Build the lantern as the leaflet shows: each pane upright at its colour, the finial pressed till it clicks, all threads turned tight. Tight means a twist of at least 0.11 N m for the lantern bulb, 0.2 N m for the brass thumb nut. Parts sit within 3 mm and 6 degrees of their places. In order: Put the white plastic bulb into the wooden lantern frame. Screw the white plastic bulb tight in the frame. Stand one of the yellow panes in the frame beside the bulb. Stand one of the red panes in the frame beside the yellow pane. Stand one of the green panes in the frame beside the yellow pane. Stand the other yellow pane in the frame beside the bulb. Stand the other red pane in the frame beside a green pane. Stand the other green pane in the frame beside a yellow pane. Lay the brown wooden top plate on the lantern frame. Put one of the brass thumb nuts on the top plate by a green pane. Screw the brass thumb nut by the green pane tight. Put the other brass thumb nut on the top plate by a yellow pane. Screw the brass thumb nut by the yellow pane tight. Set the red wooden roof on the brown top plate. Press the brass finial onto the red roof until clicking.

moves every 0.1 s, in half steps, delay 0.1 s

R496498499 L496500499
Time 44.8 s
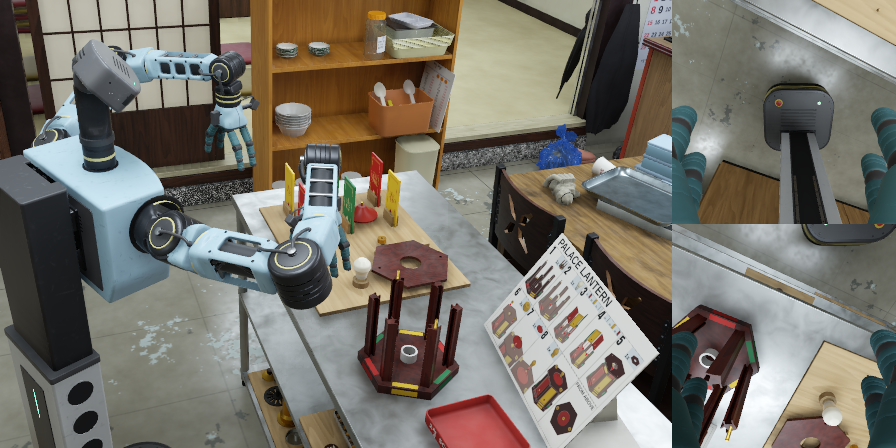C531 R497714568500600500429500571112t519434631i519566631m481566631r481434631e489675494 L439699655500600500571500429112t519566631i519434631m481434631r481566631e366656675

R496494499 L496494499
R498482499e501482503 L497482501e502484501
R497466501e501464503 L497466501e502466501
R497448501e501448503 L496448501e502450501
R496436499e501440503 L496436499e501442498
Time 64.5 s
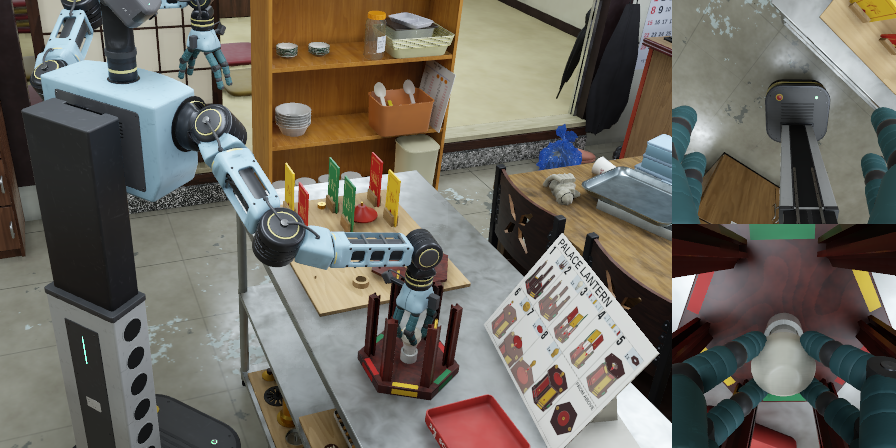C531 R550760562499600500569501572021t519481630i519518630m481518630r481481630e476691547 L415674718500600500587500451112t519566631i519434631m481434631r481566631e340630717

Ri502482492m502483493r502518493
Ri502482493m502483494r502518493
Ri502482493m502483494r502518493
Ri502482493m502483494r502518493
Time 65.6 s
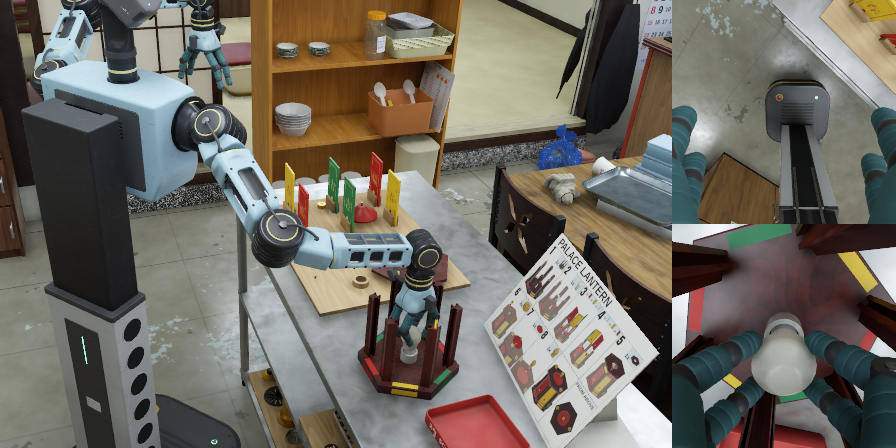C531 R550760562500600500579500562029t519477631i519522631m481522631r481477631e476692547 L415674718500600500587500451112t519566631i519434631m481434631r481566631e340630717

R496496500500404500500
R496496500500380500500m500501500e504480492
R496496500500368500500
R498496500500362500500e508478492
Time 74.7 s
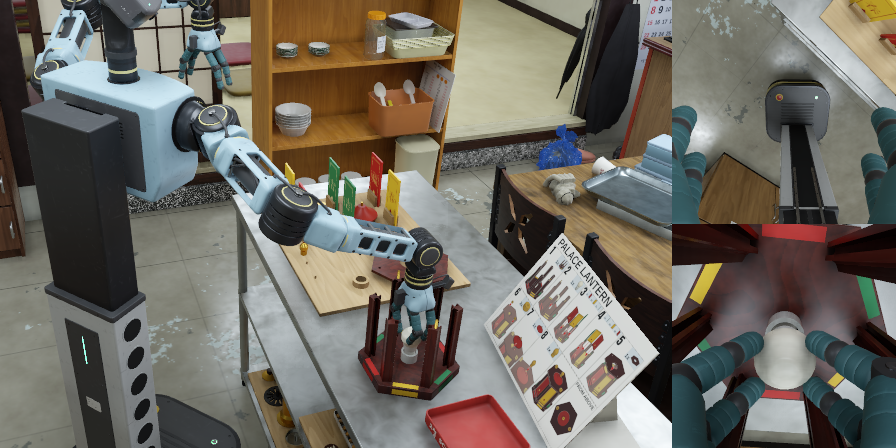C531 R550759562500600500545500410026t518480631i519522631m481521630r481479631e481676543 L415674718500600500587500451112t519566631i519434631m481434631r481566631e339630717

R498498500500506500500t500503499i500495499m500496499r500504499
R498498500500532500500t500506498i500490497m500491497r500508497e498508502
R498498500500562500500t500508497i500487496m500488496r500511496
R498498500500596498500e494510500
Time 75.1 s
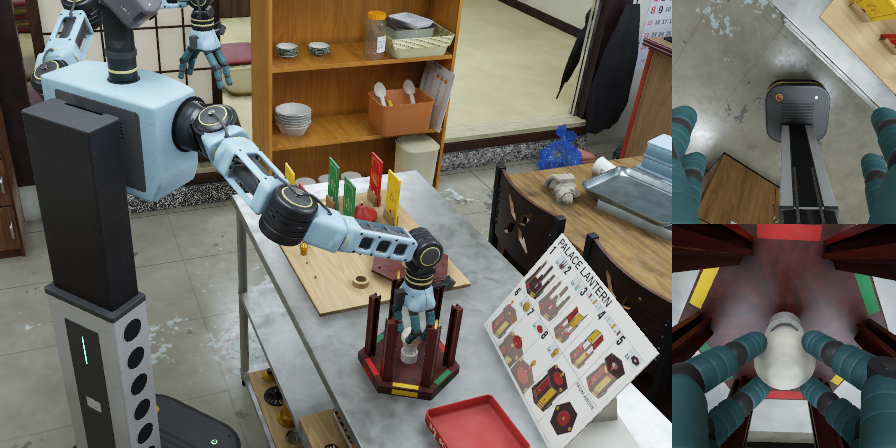C531 R550759562500600500536500407021t518482630i519519631m481519630r481482630e481676543 L415674718500600500587500451112t519566631i519434631m481434631r481566631e339630717

R496498500500620498500m500488496r500510496
R496498500500632498500t500508497i500487495m500487495r500512496e494512500
R496498500502638500500t500509497i500485494m500485495r500514495
R496498500502640500500i500484493m500485494r500515494e496512502
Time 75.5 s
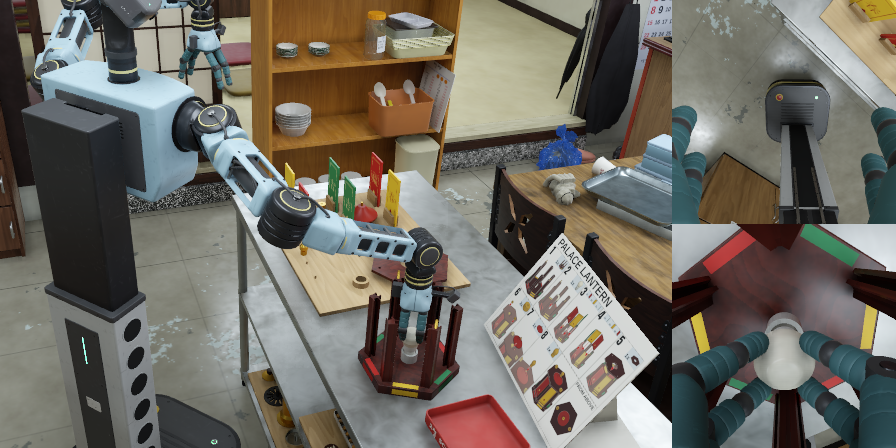C531 R550759562500600500470500405019t519483630i519518630m481518630r481483630e480677543 L415674718500600500587500451112t519566631i519434631m481434631r481566631e339630717

R496498500500642500500e498514504
R496498500500642500500
R496498500500642500500e498514504
R496498500500640500500
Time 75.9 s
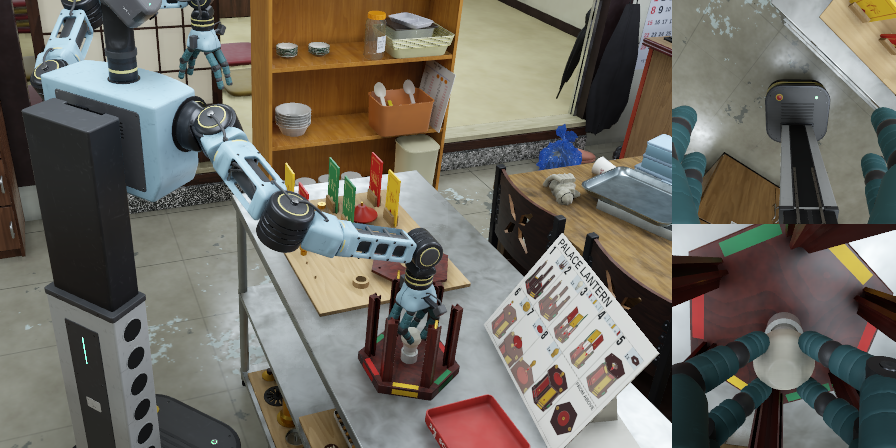C531 R550759562500600500410500456018t519483630i519517630m481517630r481483630e479679543 L415674718500600500587500451112t519566631i519434631m481434631r481566631e339630717

R496498500500640500500e496516504
R496498500500640500500
R498498500500642500500e496520506
R498498500500642500500
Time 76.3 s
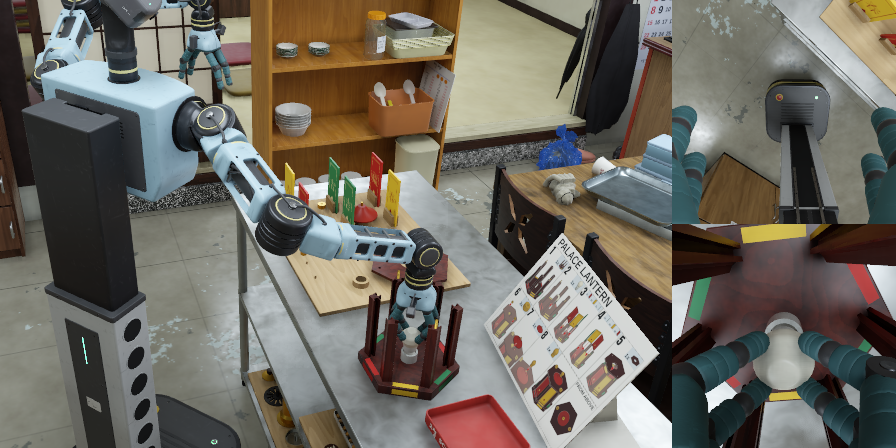C531 R550759562500600500406500535018t519483630i519517630m481517630r481483630e479682544 L415674718500600500587500451112t519566631i519434631m481434631r481566631e339630717

R496498500500642500500e494520506
R496498500500640500500
R496498500502640500500e496524508
R496498500502640500500
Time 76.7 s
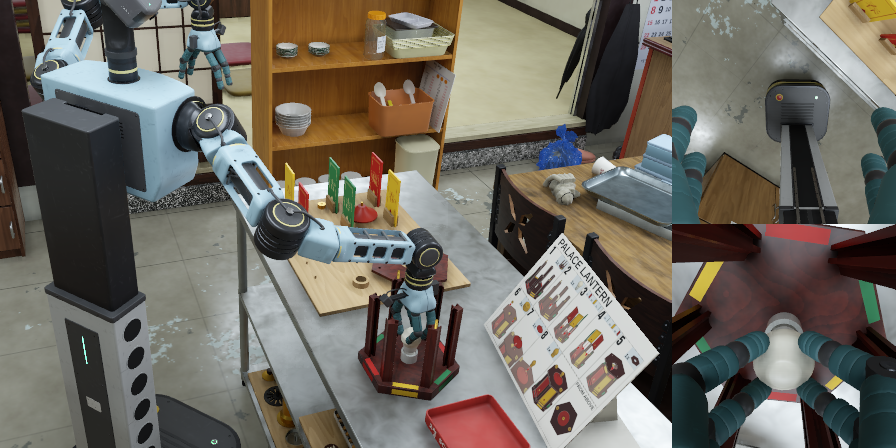C531 R550759562500600499461500592018t519483630i519517630m481517630r481483630e478685545 L415674718500600500587500451112t519566631i519434631m481434631r481566631e339630717

R496498500502642500500e496526510
R496498500500642500500
R496498500500640500500e498526512
R496498500500626500500
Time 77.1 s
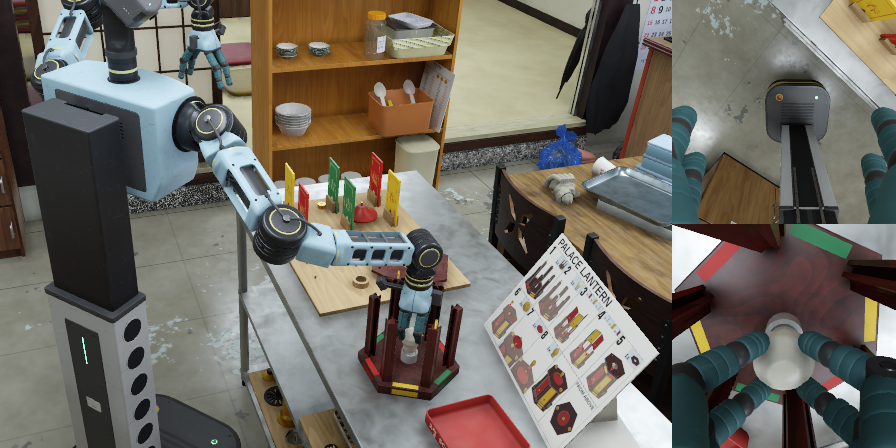C531 R550759562500600500540500592018t519483630i519517630m481517630r481483630e477688546 L415674718500600500587500451112t519566631i519434631m481434631r481566631e339630717

R498498500500606500500
R498498500500570500500
hold
Rt499507498i501488496m501489496r501512496
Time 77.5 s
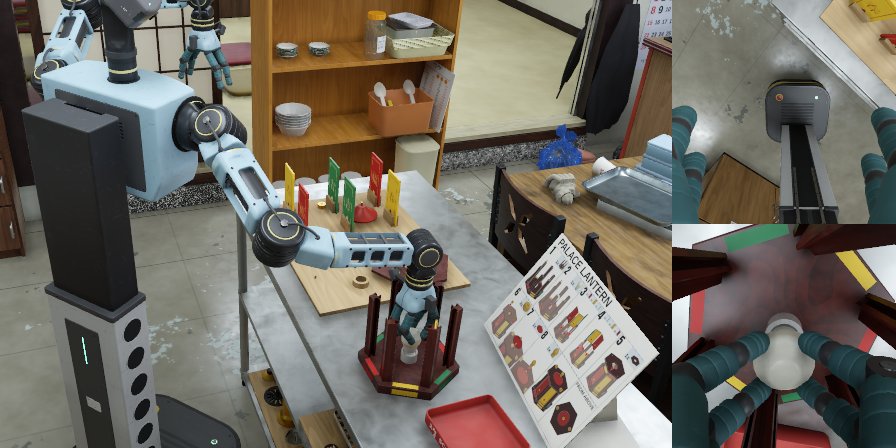C531 R550760562499600500583501556018t519483630i519517630m481517630r481483630e476691547 L415674718500600500587500451112t519566631i519434631m481434631r481566631e339630717

Rt499505498i501491497m501492497r501509497
Ri501491497m501492497r501509497
Ri501491496m501492497r501509497
Rt500503499i500495498m500496498r500505498
Rt500501500i500499500m500499500r500501500
Rt500498500i500502500m500502500r500498500
Rt500496500i500504500m500504500r500496500
R496498500500484498500t500494500i500506500m500506500r500494500
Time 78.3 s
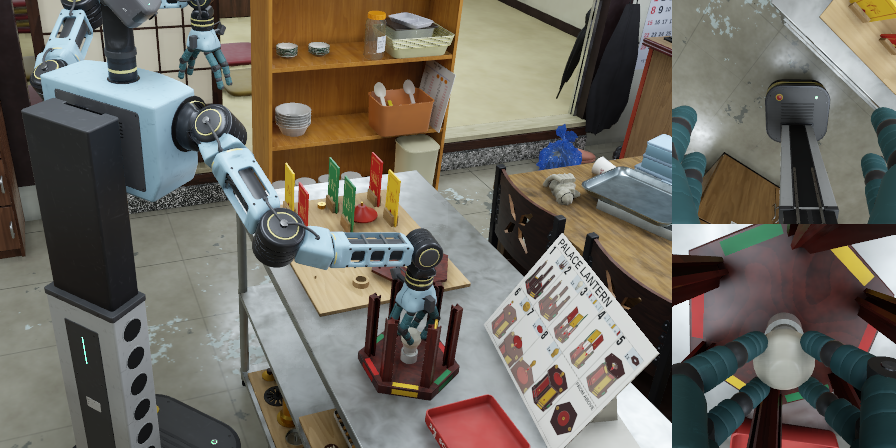C531 R550759562499600500584501554022t519481630i519519630m481519630r481481630e476691547 L415674718500600500587500451112t519566631i519434631m481434631r481566631e339630717

R496498500500454498500t500493501i500507501m500507501r500493501e500498498
R496498498500420500500i500505501m500505501r500494501
R496498498500392500500r500497501e506486494
R498498498500374500500i500501500
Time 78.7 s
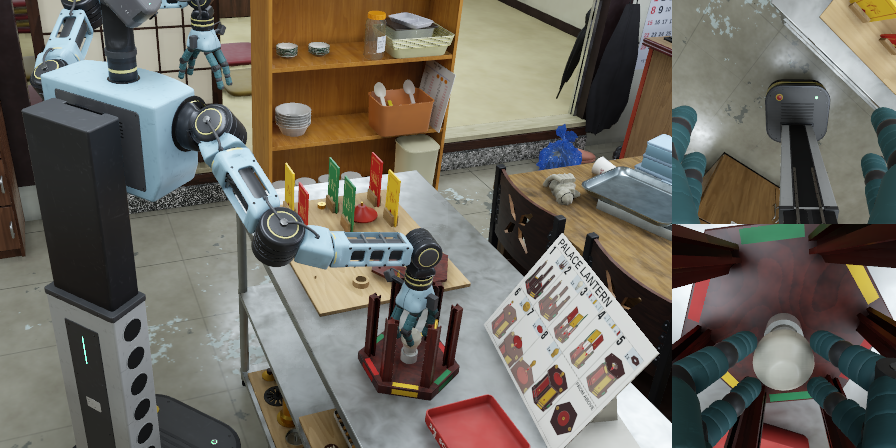C531 R550759562500600500565500576035t519474631i519525631m481525630r481474631e476690547 L415674718500600500587500451112t519566631i519434631m481434631r481566631e339630717

R498498500500364500500e508480494
R498498500500360500500
R498498500500358500500e508480496
R498498500500358500500
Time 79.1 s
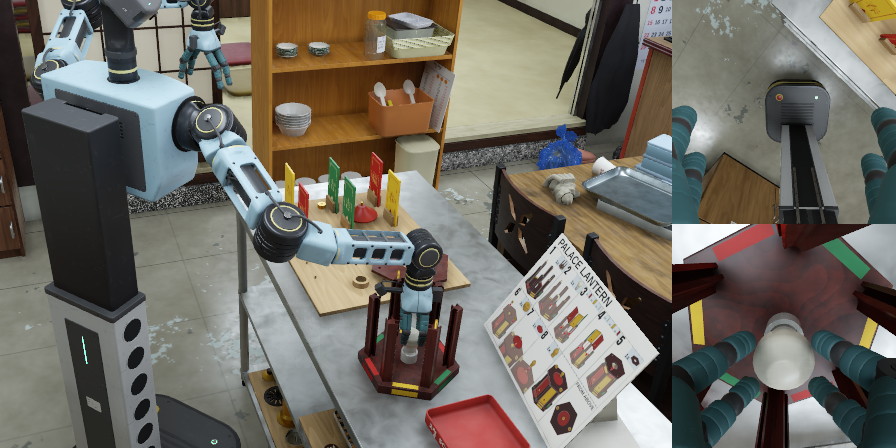C531 R550759562500600500494500600036t519474631i519526631m481526631r481474631e477687545 L415674718500600500587500451112t519566631i519434631m481434631r481566631e339630717

R496498500500360500500e506482496
R496498500500360500500
R498498500500360500500e508486498
R498498498500358500500
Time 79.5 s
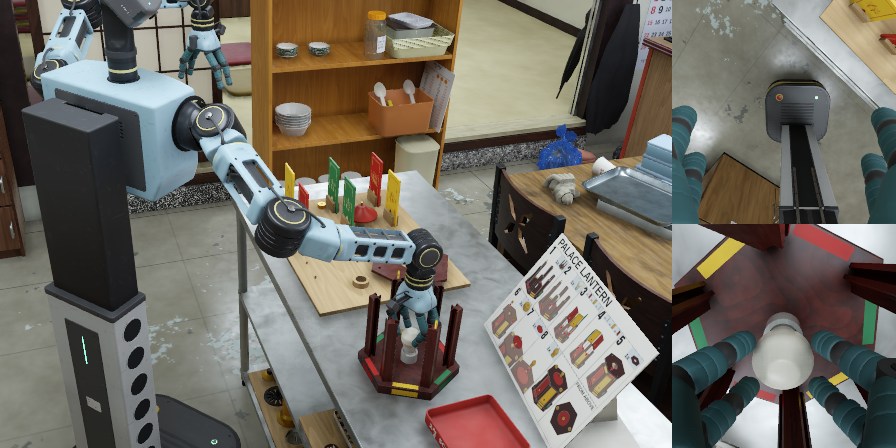C531 R550759562500600500423500564036t519474631i519526631m481526631r481474631e478683544 L415674718500600500587500451112t519566631i519434631m481434631r481566631e339630717

R498498498500358500500e504488498
R498496500500358498500
R496498500500360498500e500488496
R496498500500360498500
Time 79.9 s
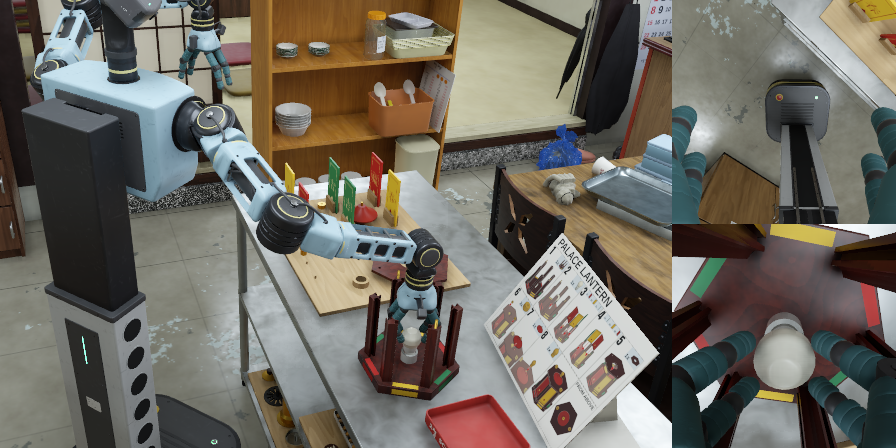C531 R550759562500600500401500488036t519474631i519526631m481526631r481474631e479681544 L415674718500600500587500451112t519566631i519434631m481434631r481566631e339630717

R496498500500360500500e506490500
R498498500500358500500
R498498500500358500500e504492500
R498498498500358500500
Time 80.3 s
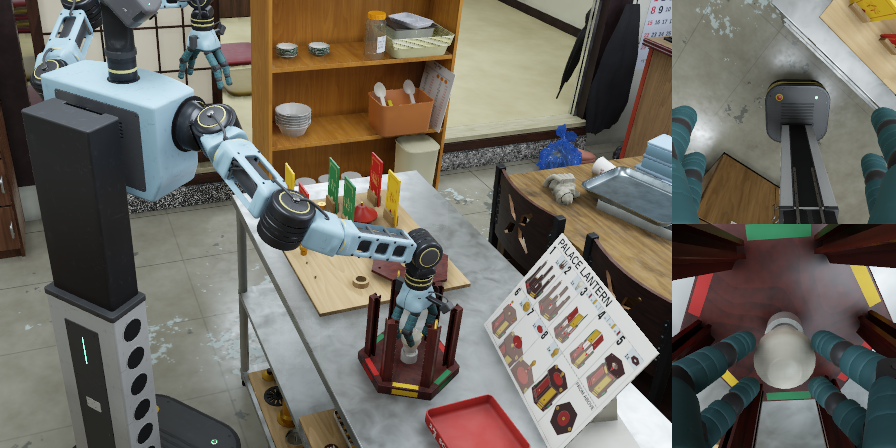C531 R550759562500600500441500419036t519474631i519526631m481526631r481474631e480678544 L415674718500600500587500451112t519566631i519434631m481434631r481566631e339630717

R498498500500360498500e504496500
R496498498500368498500
R496498500500382500500
R496498498500412500500t500505500i500495500m500496500r500505500e506498502
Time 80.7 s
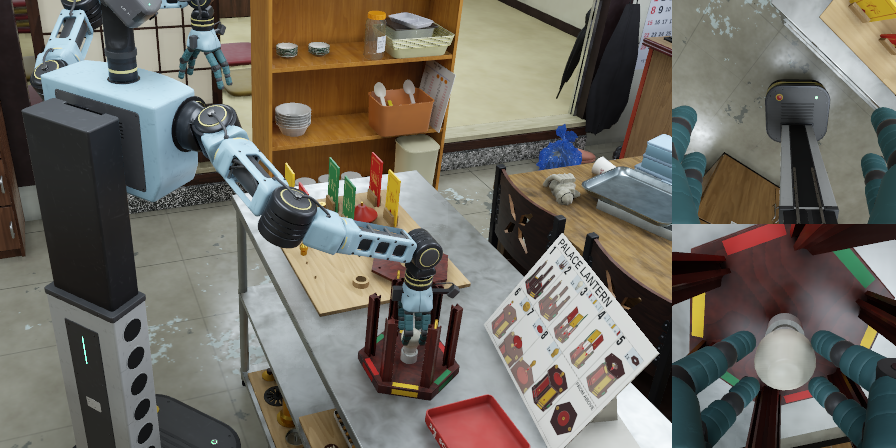C531 R550759562500600500515500401036t519474631i519526631m481526631r481474631e480677543 L415674718500600500587500451112t519566631i519434631m481434631r481566631e339630717

R498498500500448500500
Rt500505500r500505500
Rt500505500i500495500m500496500r500505500
R496498498500500500500m500496500
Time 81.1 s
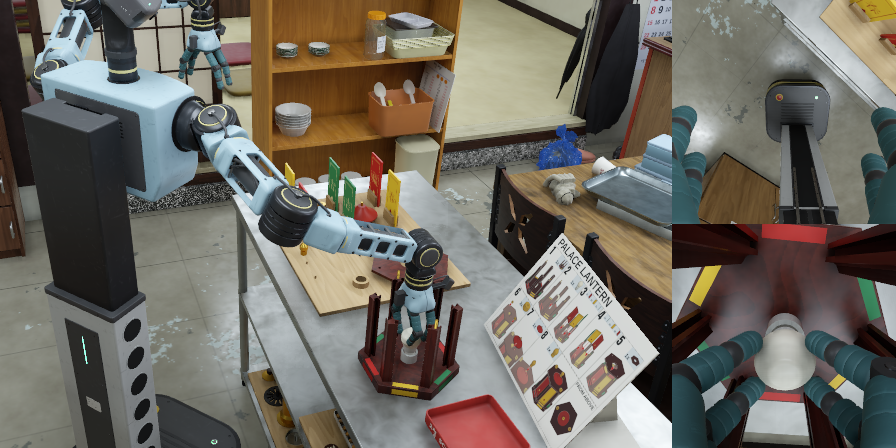C531 R550759562500600500545500411027t519479631i519521631m481522631r481479631e481676543 L415674718500600500587500451112t519566631i519434631m481434631r481566631e339630717

Rt500501500i500499500m500499500r500502500
R496498500500520500500t500503499i500494498m500494499r500507498
R498498500500550500500t500508497i500486495m500487496r500514495
R498498500500586500500t500512495i500481492m500482493r500519492e500506502
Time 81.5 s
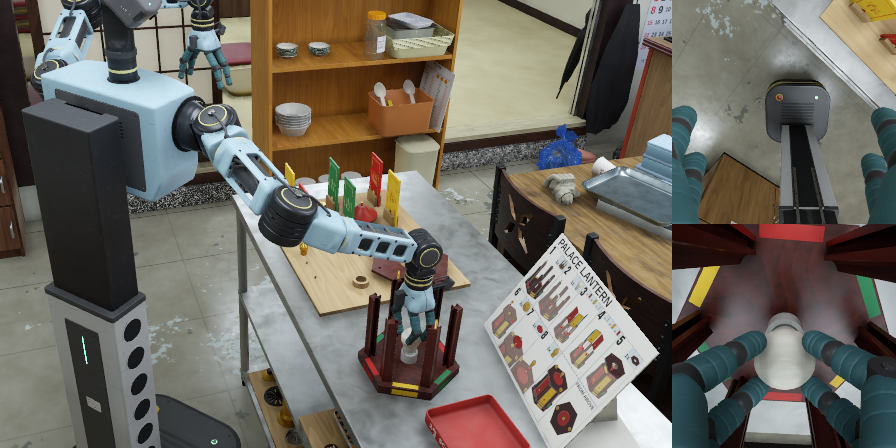C531 R550759562500600500539500408022t519482631i519519631m481520631r481482631e481676543 L415674718500600500587500451112t519566631i519434631m481434631r481566631e339630717

R498498500500616500500i500482493r500517493
R496498500500636500500e496512502
R496498500500646498500t499509497
R496498500500650498500t499508497e498516502
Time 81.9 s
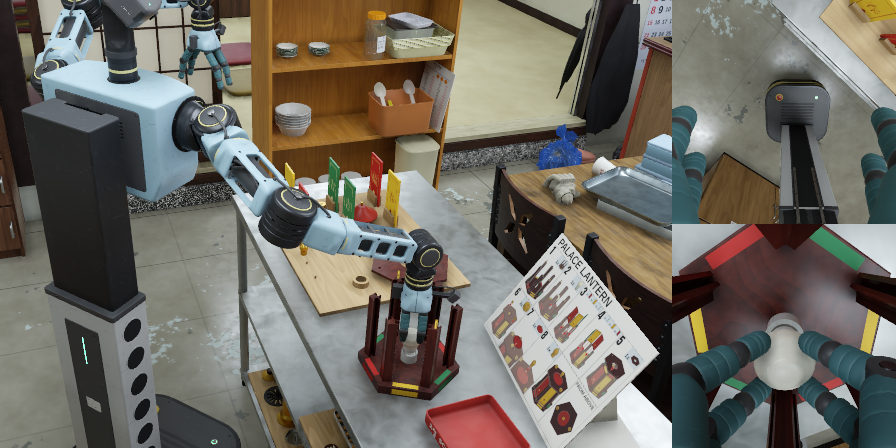C531 R550760562500600500475500403017t519484629i519517630m481518630r481483630e480677544 L415674718500600500587500451112t519566631i519434631m481434631r481566631e339630717

R496498500500652500500
R496498500500652500500e498516504
R496498500500652500500
R496498500500652500500e496518504
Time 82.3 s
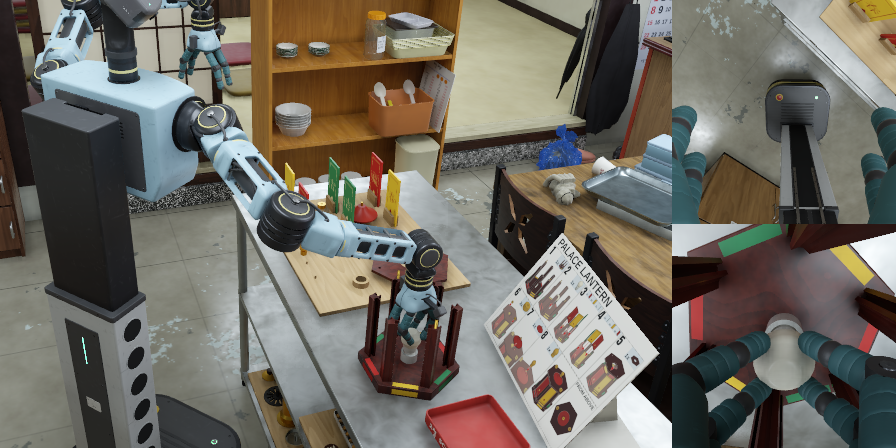C531 R550760562500600500410500457017t519484630i519517630m481518630r481483630e480679544 L415674718500600500587500451112t519566631i519434631m481434631r481566631e339630717

R496498500500652500500
R496498500500652500500e496520506
R498498500500652500500
R498498500500644500500e496518506
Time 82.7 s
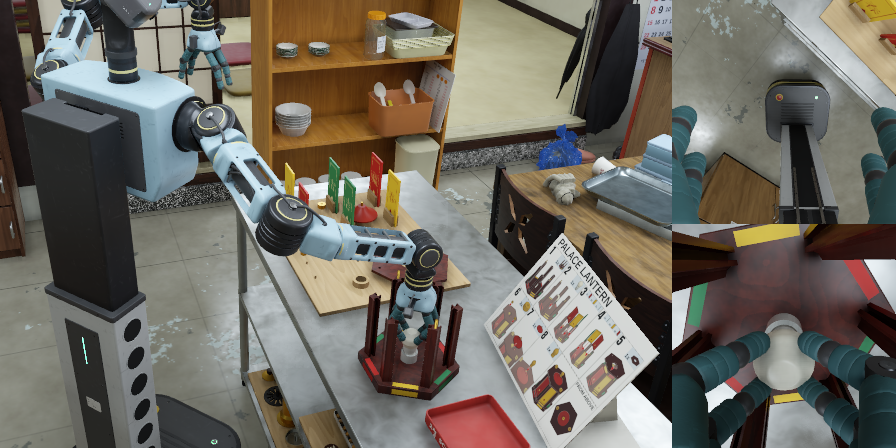C531 R550760562500600500409500542017t519484630i519517630m481518630r481483630e479682544 L415674718500600500587500451112t519566631i519434631m481434631r481566631e339630717

R498498500500628500500
R498498500500596500500
R498498500500556500500
hold
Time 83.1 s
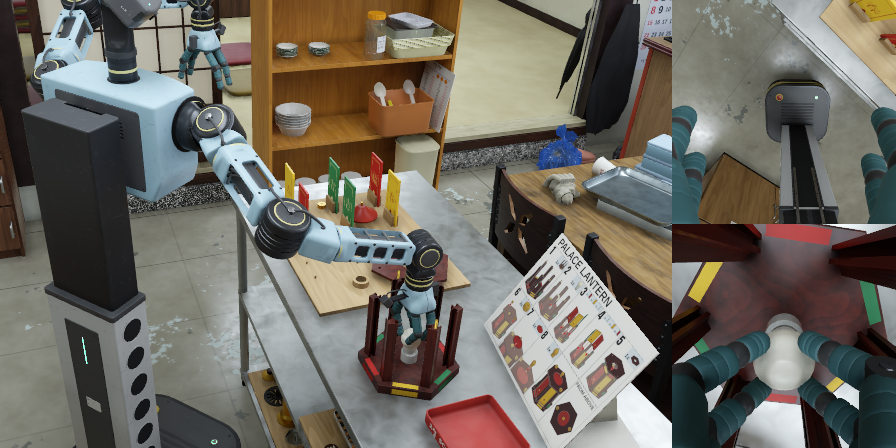C531 R550760562499600500456500590017t519484630i519517630m481518630r481483630e478684545 L415674718500600500587500451112t519566631i519434631m481434631r481566631e339630717

hold
hold
hold
R498498500500502498500t500510497i500483493m500483493r500518492
Ri500482492m500482492r500519491
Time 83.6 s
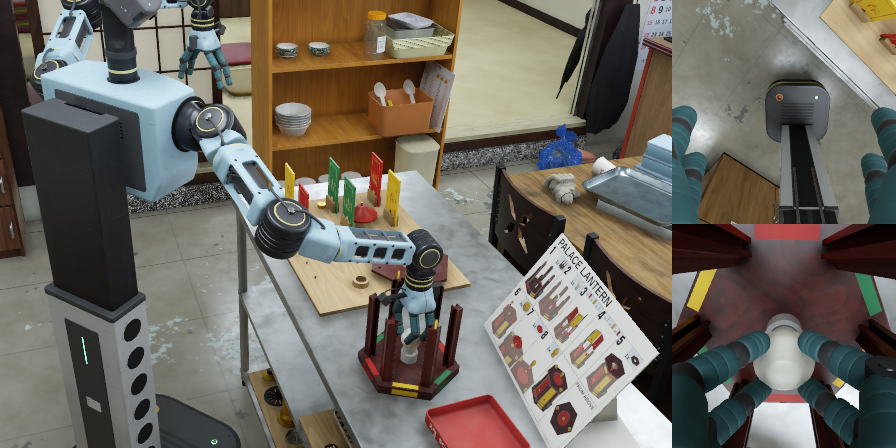C531 R550760562499600500462500592017t519484630i519517630m481518630r481483630e478684545 L415674718500600500587500451112t519566631i519434631m481434631r481566631e339630717

R498500500500506500500
R498502500500512500500t499510496i500481492e498508504
R498502500500524500500
R498502500502534500500
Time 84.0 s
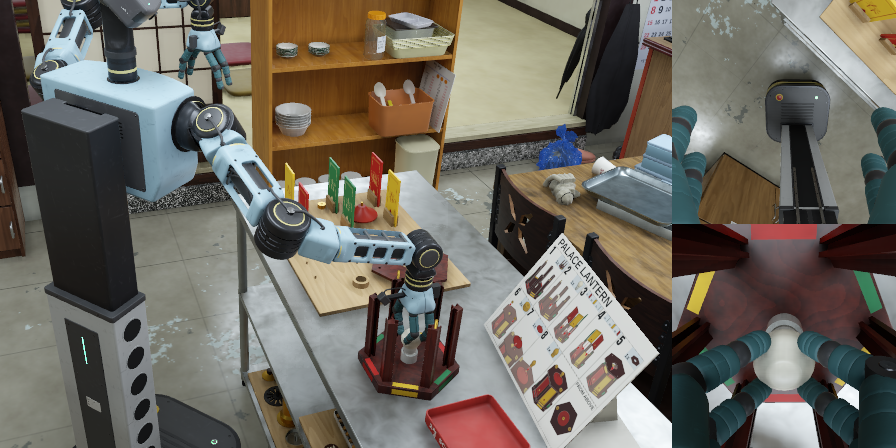C531 R550760562500600499466500594016t519484630i519517630m481517630r481483630e478685545 L415674718500600500587500451112t519566631i519434631m481434631r481566631e340630717

R498502500502540500500
R498500500500544500500
R498500500500544500500e496508502
R498500500500546500500
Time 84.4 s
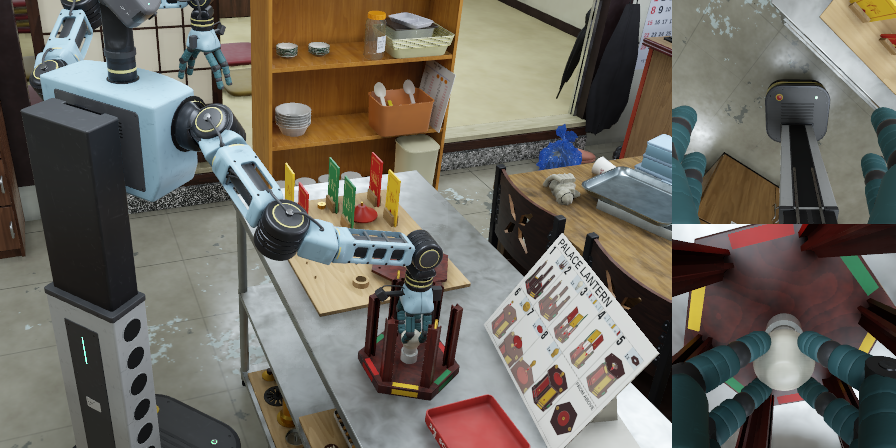C531 R550760562500600500488500599016t519484629i519517630m481517630r481483630e478685545 L415674718500600500587500451112t519566631i519434631m481434631r481566631e340630717

R498500500500546500500
R498500500500546500500
R498500500500544500500e496512504
R498500500500544498500
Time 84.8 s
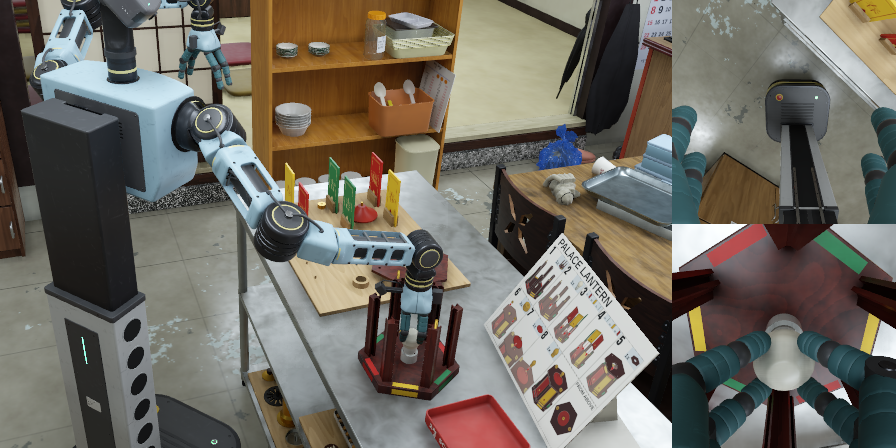C531 R550760562499600500514500599016t519484629i519517630m481517630r481483630e478687546 L415674718500600500587500451112t519566631i519434631m481434631r481566631e340630717

R498500500500544498500
R498500500500546500500
R498500500500546500500
R498500500500546500500
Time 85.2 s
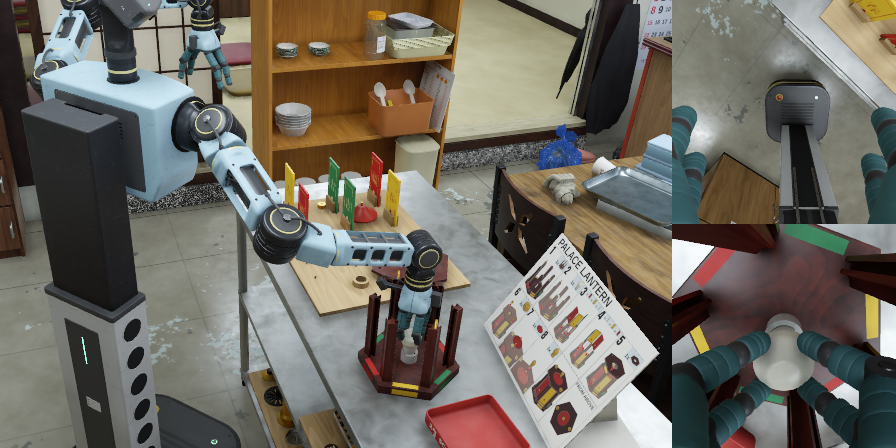C531 R550760562500600500539500592016t519484629i519516630m481517630r481483630e477688546 L415674718500600500587500451112t519566631i519434631m481434631r481566631e340630717

R498500500500544500500e496512506
R498500500500542500500
R498498500500498500500
hold
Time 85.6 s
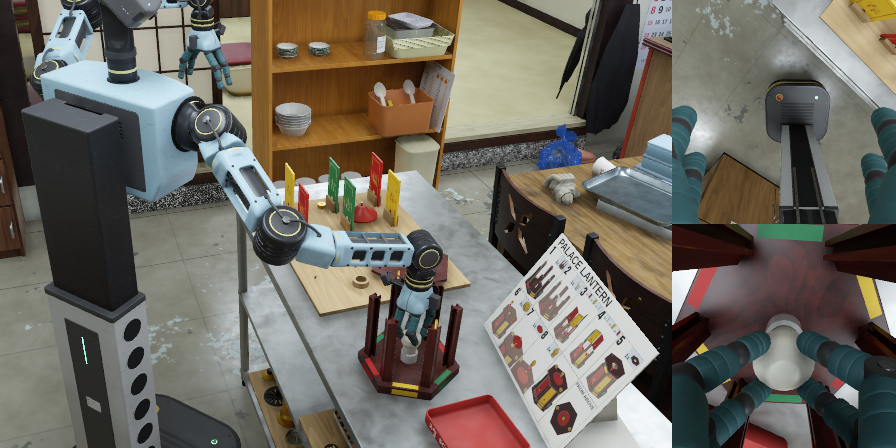C531 R550760562499600500559501580016t519484629i519516630m481517630r481483630e477689547 L415674718500600500587500451112t519566631i519434631m481434631r481566631e340630717

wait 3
Rt499508497i501484493m501484493r501519492
Rt500504499i500493497m500493497r500509497
Rt500499500i500501500m500501500r500499500
Rt500497500i500502500m500503500r500497500
Ri500502500
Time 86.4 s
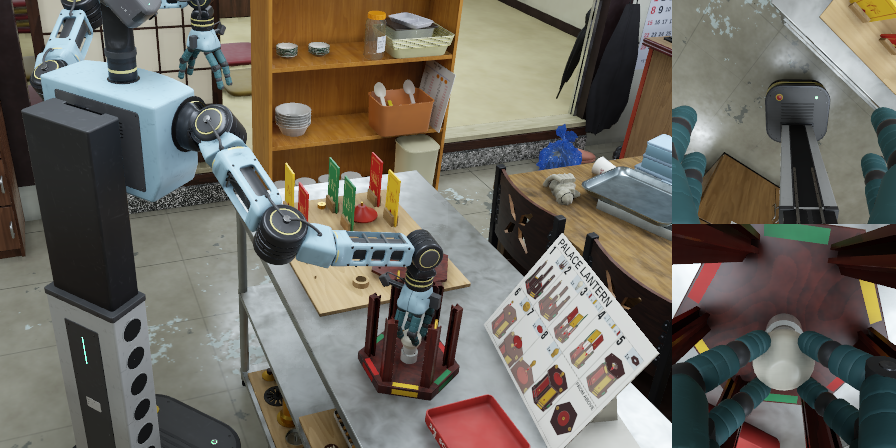C531 R550760562499600500553501585019t520483630i519518630m481518630r481481630e477689546 L415674718500600500587500451112t519566631i519434631m481434631r481566631e340630717

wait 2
R496484498
R496464498
R498428500
R498396500t499498501i500502501m500501501r500499501e495476484
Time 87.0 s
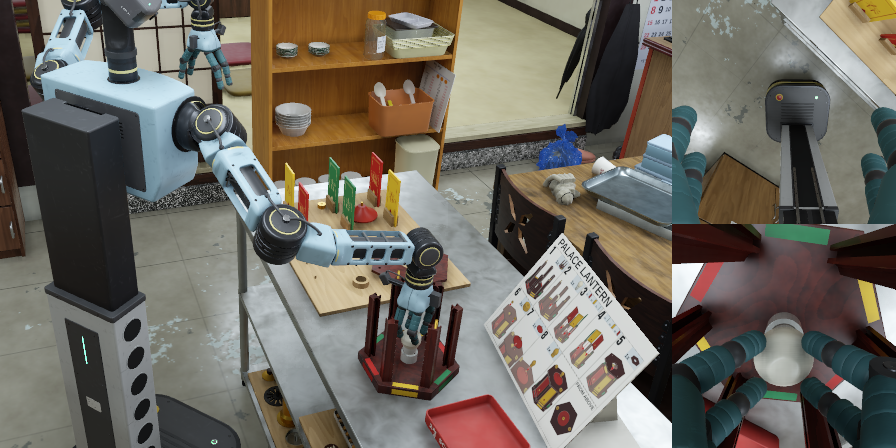C531 R550758562499600500552501585022t520481629i519519630m481520629r481479630e477688546 L415674718500600500587500451112t519566631i519434631m481434631r481566631e340630717

R498370500t499497501i500503501m500502501r500498501e497472484
R496356500500500498500m500503501e501472486
R487360516500494498500t500498501e502474490
R477372539500482500500t500501501i500498500m500499501r500502500e504462488
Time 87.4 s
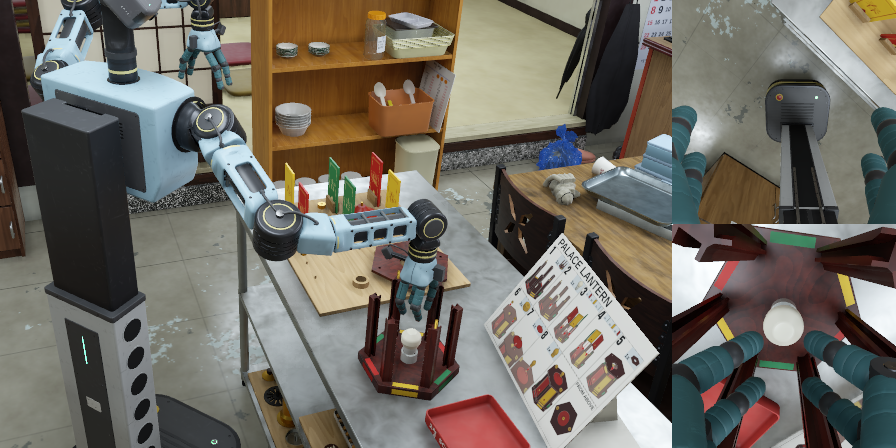C531 R550739562500600500552500585027t519479630i519521631m481521630r481478631e476684543 L415674718500600500587500451112t519566631i519434631m481434631r481566631e340630717

R463406573500468500500t500501500i500496499m500497500r500504499e505452486
R448444604500454502500t500501500i500499500m500500501r500501500e506452488
R437476626500444502500t500503499i500495499m500496499r500505499
R431492636500440502500t500501500i500500501m500499500r500500501
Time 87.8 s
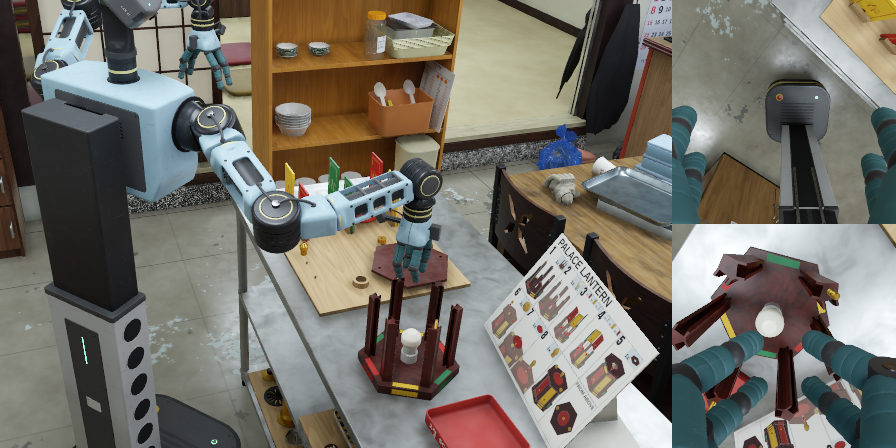C531 R545722572501600500539500592024t519479631i519519631m481520631r481480631e476677540 L415674718500600500587500451112t519566631i519434631m481434631r481566631e340630717

R431498638502438502500t500503499i500495499m500494498r500505499e527490515
R431500638502438502500t500500501i500501501m500500501r500499501e535492521
R431500638502438502500r500499500e545492530
R431500638502438502500m500502501
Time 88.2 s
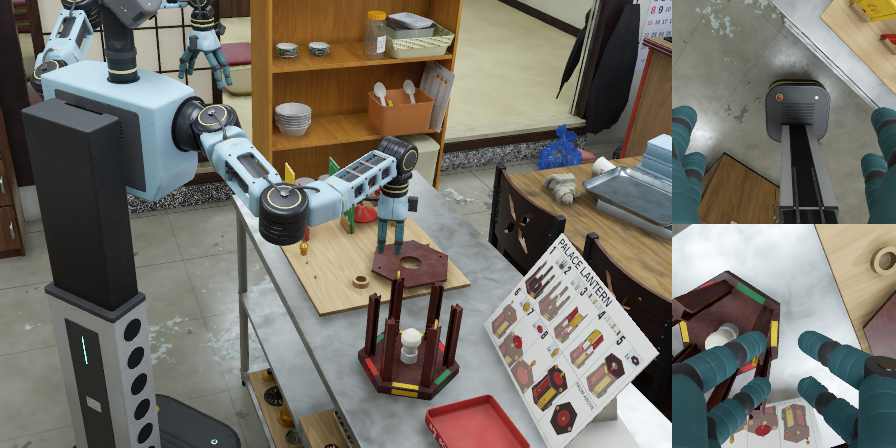C531 R535721594501600499506501600020t519481630i519517631m481517630r481483631e480674542 L415674718500600500587500451112t519566631i519434631m481434631r481566631e340630717

R429498637502438502500
R429498637502438502500i500501500
R429498637502438502500
R429500635502438502500
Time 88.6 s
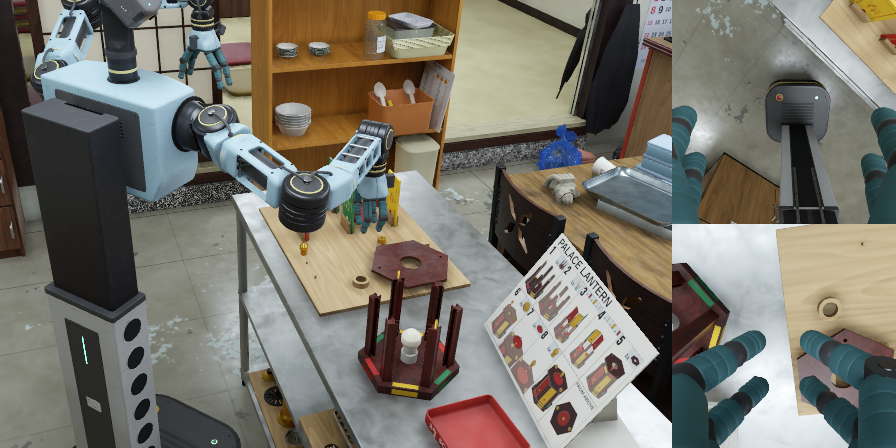C531 R524721617501600499471501596022t519480631i519519631m481519631r481481631e490670549 L415674718500600500587500451112t519566631i519434631m481434631r481566631e340630717

R429500635502438500500
R429500635502438500500
R429498637502438502500
R429498637502438502500
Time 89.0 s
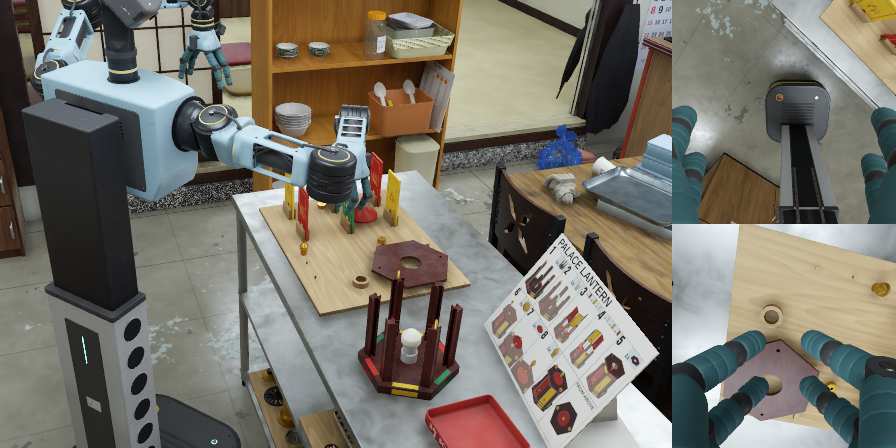C531 R513721640501600499439501579023t519480631i519519631m481519631r481481631e502662565 L415674718500600500587500451112t519566631i519434631m481434631r481566631e340630717

R429498637502438502500e539448644
R429498637504438500500e525450647
R431498638504438500500e508454654
R431498638504438500500
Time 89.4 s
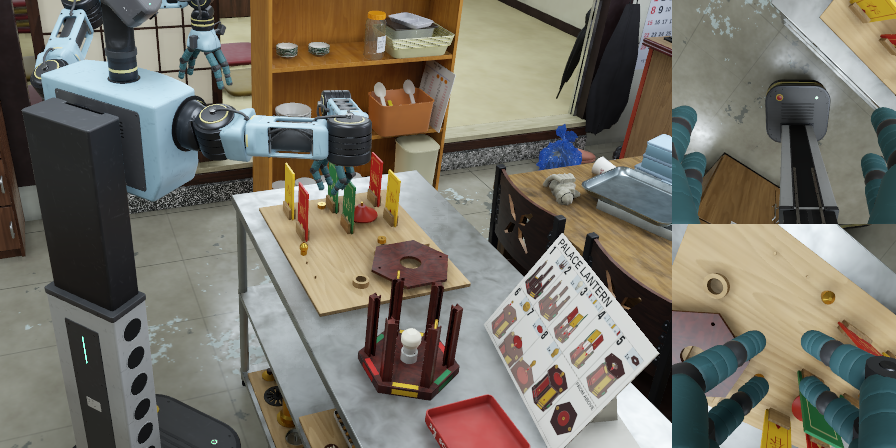C531 R502721663500600499415501553023t519480631i519519631m481519631r481481631e509654588 L415674718500600500587500451112t519566631i519434631m481434631r481566631e339630717

R431498638502438500500
R431498638502438500500
R429498639502438500500
R429498637504438500500
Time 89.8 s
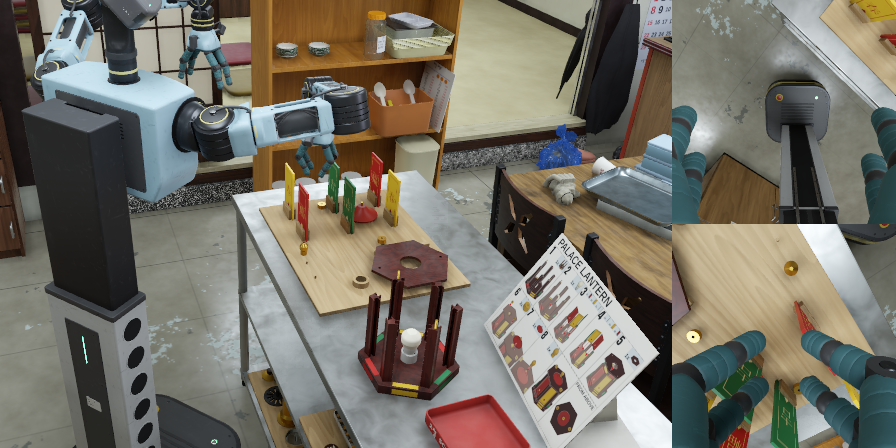C531 R492721685500600499402500521023t519480631i519519631m481519631r481481631e508649613 L415674718500600500587500451112t519566631i519434631m481434631r481566631e340631717

R429500637504440500500
R431504636504440500500
R437524622504446500500
R446548602504454500500
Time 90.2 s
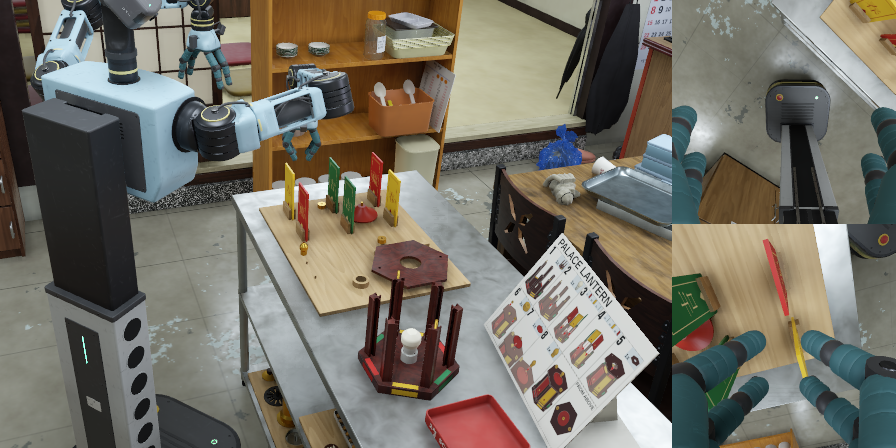C531 R481721708500600499401500486023t519480631i519519631m481519631r481481631e498650636 L415674718500600500587500451112t519566631i519434631m481434631r481566631e339630717

R461564569504468500500
R479566539
R491550516502492498500
R500528504
